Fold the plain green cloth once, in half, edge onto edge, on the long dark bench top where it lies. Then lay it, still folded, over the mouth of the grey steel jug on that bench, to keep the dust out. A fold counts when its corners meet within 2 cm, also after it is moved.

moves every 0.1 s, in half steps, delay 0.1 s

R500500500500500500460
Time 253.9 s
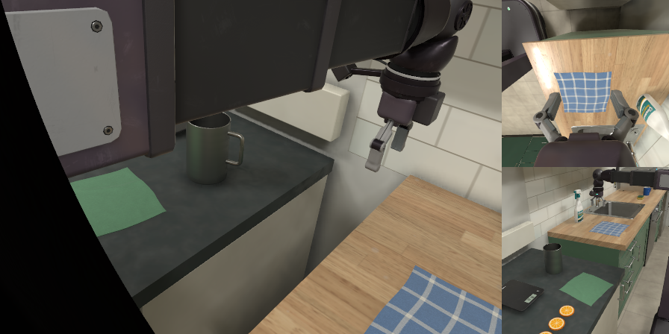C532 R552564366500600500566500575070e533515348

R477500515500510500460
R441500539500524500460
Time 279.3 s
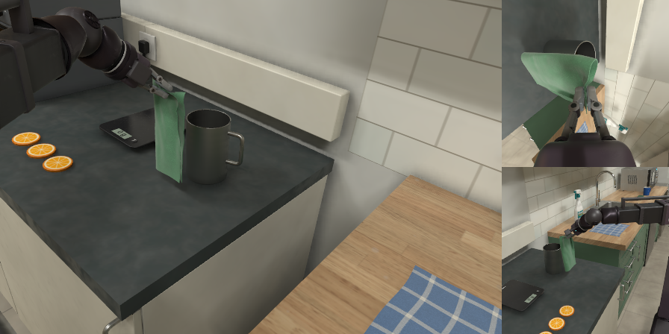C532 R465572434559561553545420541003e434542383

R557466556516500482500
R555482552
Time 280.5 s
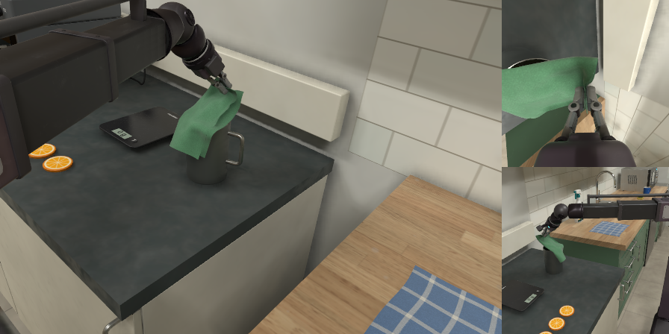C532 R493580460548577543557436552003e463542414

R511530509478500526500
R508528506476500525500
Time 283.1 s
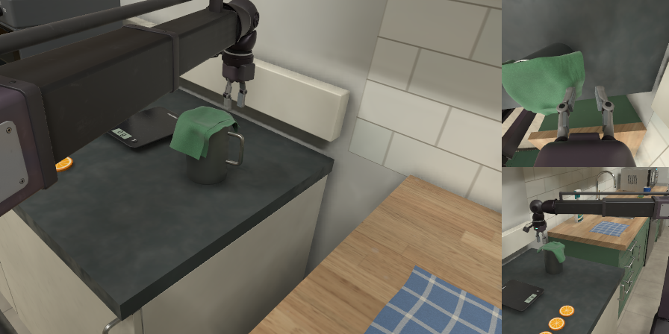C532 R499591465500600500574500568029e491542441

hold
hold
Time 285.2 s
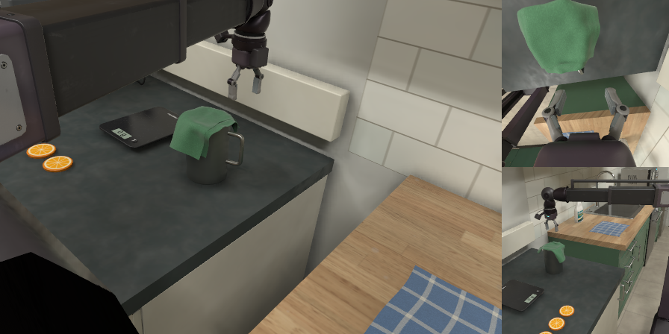C532 R505578446500600500574500568063e495529423

R526498407
R526500414
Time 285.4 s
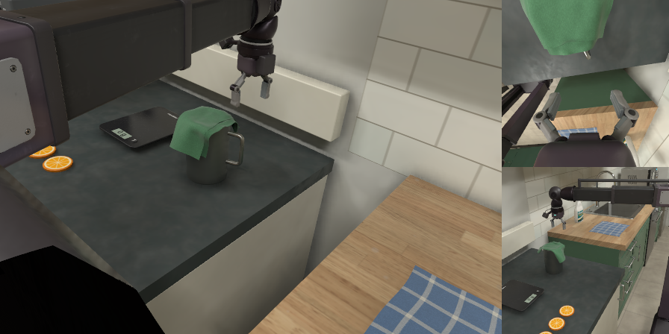C532 R508578436500600500574500568069e498529413

R516500448
hold
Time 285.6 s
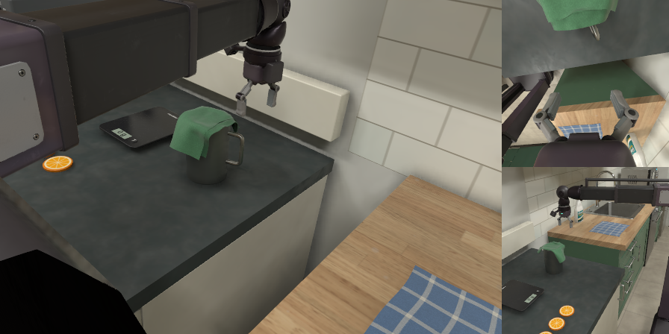C532 R510578426500600500574500568069e500529404

hold
hold
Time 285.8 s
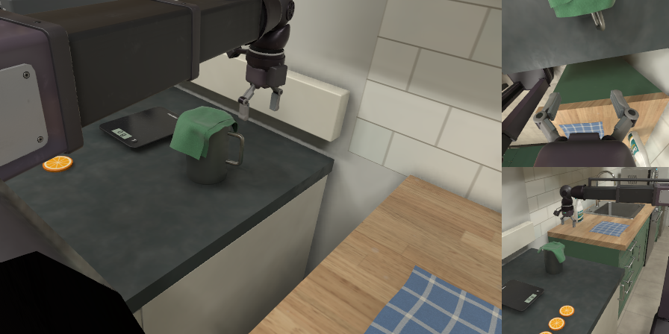C532 R511578424500600500573500568069e500529401

hold
hold
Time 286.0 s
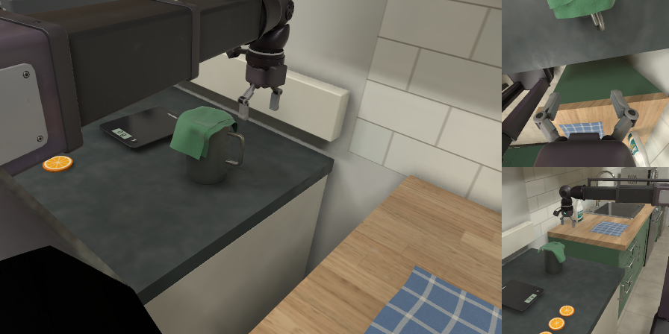C532 R511578424500600500574500568069e500529402

R500500500
hold
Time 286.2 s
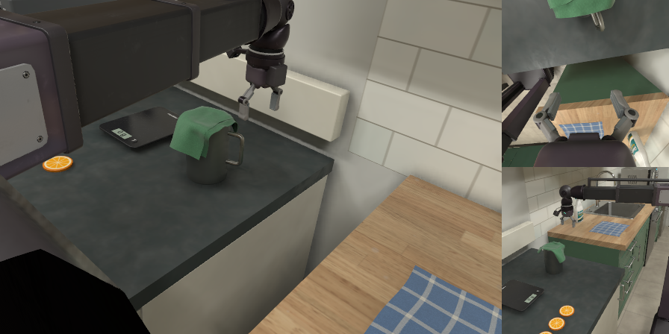C532 R511578424500600500574500568069e500529402

hold
hold
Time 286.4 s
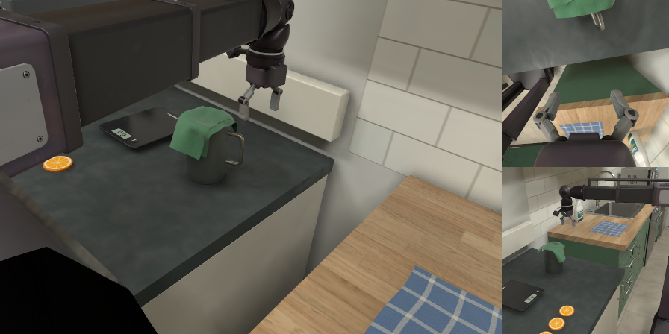C532 R511578424500600500574500568069e500529402

hold
hold
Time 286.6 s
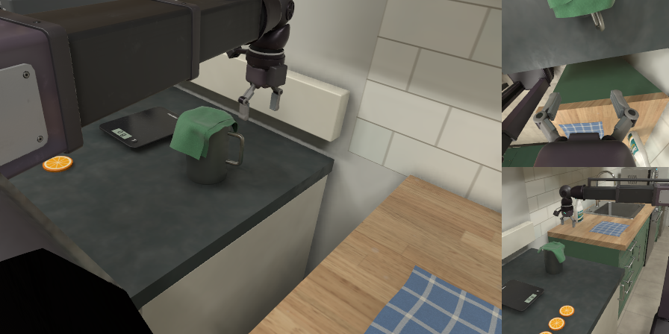C532 R511578424500600500574500568069e500529402

hold
hold
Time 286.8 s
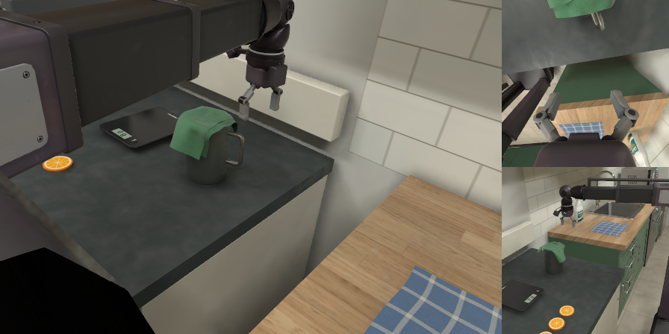C532 R511578424500600500574500568069e500529402

done
